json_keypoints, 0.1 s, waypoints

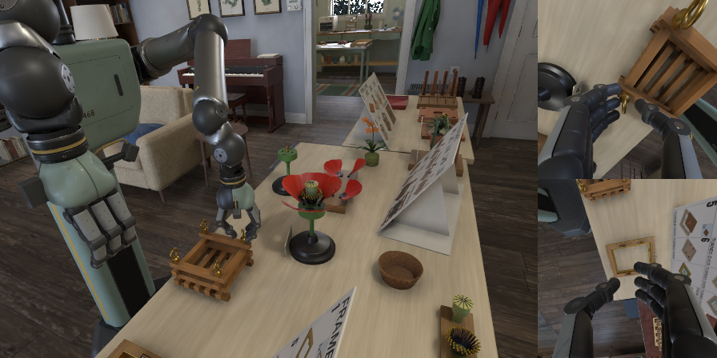R 526 -372 322, 0 0 -100, 99 -12 0, 20, tips 0 -20 145, 23 18 147, 0 18 146, -23 18 147. L 555 -49 110, 0 1 -100, -88 -47 0, 20, tips 0 20 145, 23 -18 147, 0 -18 147, -23 -18 147. Base. Camera 919 -588 607, -39 79 -48, 91 41 -7
{"right": {"points": [526.1, -372.0, 441.6, 506.5, -369.8, 321.6, 545.8, -374.4, 321.6], "thumb": [0.0, -19.7, 145.0], "index": [23.0, 18.2, 146.7], "middle": [0.0, 17.7, 146.3], "ring": [-23.0, 17.9, 146.6]}, "left": {"points": [555.4, -49.8, 229.9, 537.7, -58.5, 109.9, 572.9, -39.9, 109.9], "thumb": [0.0, 19.7, 145.0], "index": [23.0, -17.7, 146.5], "middle": [0.0, -17.9, 146.7], "ring": [-23.0, -17.6, 146.5]}, "base": [0.0, 0.0, 0.000]}

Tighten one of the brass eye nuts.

{"right": {"points": [526.3, -371.6, 441.5, 506.3, -369.5, 321.4, 546.4, -374.2, 321.5], "thumb": [0.0, -19.0, 145.1], "index": [23.0, 18.3, 146.7], "middle": [0.0, 17.6, 146.3], "ring": [-23.0, 17.7, 146.3]}, "left": {"points": [555.8, -48.5, 246.9, 537.5, -58.1, 127.0, 573.3, -39.2, 126.8], "thumb": [0.0, 19.9, 145.0], "index": [23.0, -17.8, 146.5], "middle": [0.0, -18.4, 147.2], "ring": [-23.0, -17.7, 146.2]}, "base": [-0.3, 0.4, 0.000]}
